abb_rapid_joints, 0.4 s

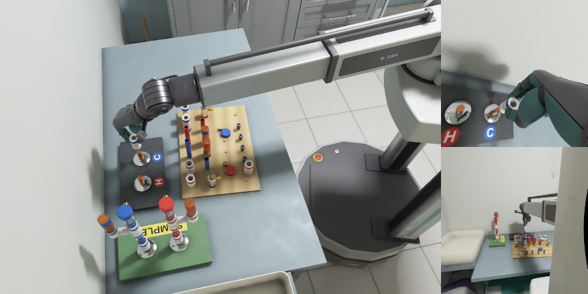R joints -22 87 299 -22 -57 39, 881 287 957, -1 0 -100, 98 -18 -1, 17, tips 15 28 122, 23 60 122, 6 61 123, -8 29 64, -17 31 57. Torso joints 702. Base. Camera 535 835 1803, 9 -54 -84, -99 -13 -2
MoveAbsJ [-21.9,86.8,298.9,-22.0,-56.9,39.4], vmax, fine, tool0;
g_MoveTo 17.3;
Set_thumb [14.9,28.2,122.0];
Set_index [23.0,60.1,122.4];
Set_middle [6.4,61.0,122.7];
Set_ring [-7.9,28.7,63.9];
Set_little [-17.5,31.1,56.5];
Set_torso [701.9];
Set_base [0.0,0.0,0.0];

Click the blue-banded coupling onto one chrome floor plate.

MoveAbsJ [-21.5,84.6,301.3,-21.0,-54.5,40.0], vmax, fine, tool0;
g_MoveTo 2.3;
Set_thumb [19.0,53.5,111.7];
Set_index [20.9,46.8,118.4];
Set_middle [5.7,49.3,116.8];
Set_ring [-8.1,28.7,62.8];
Set_little [-16.6,31.1,57.6];
